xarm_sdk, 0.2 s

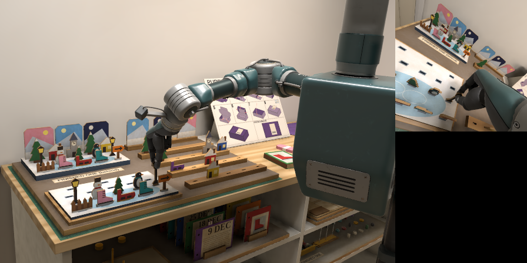R 549 -58 898, 0 1 -100, 90 -43 0, 0, tips 15 39 124, 16 53 126, 6 45 63, -10 43 56, -22 42 51. Base. Camera -88 752 1280, 51 -82 -27, -84 -54 6
arm.set_servo_cartesian([549.1, -58.5, 898.4, -179.8, -0.2, 64.3])
arm.set_gripper_position(0)
arm.move_thumb(14.9, 39.0, 124.2)
arm.move_index(16.4, 52.8, 125.9)
arm.move_middle(6.5, 45.1, 63.0)
arm.move_ring(-9.8, 43.0, 55.6)
arm.move_little(-21.8, 41.7, 50.7)
base.move(0.0, 0.0, 0.0)

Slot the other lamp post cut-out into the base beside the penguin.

arm.set_servo_cartesian([548.5, -57.8, 896.9, -179.7, -0.2, 64.3])
arm.move_thumb(16.8, 51.3, 119.8)
arm.move_index(18.3, 40.3, 121.1)
arm.move_middle(6.5, 45.1, 62.9)
arm.move_ring(-9.9, 43.3, 55.4)
arm.move_little(-21.4, 41.7, 50.7)
